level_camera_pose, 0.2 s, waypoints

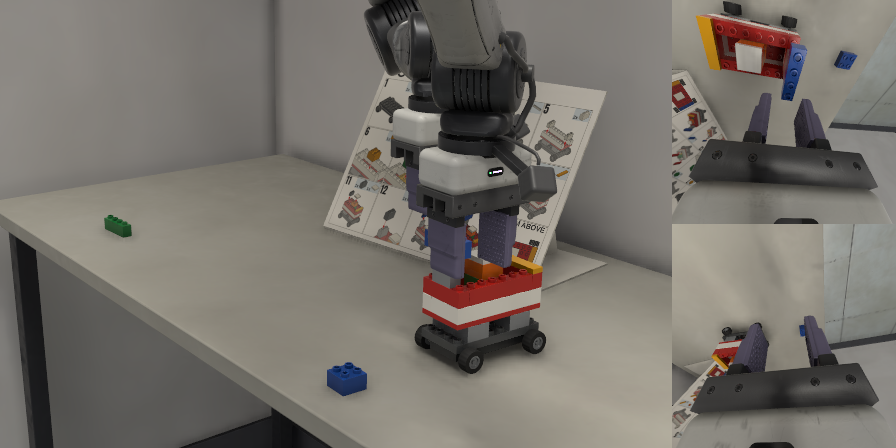R 128 298 876, 0 100 0, -83 0 -55, 48. L 115 300 1076, 0 100 -1, -83 0 -55, 32. Base. Camera 488, 0 29 96, 100 0 0
R532575469500600500417500445048 L529575519500600499417500445032 B500500500

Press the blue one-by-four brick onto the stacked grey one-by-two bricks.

L526571533500600500417500445032
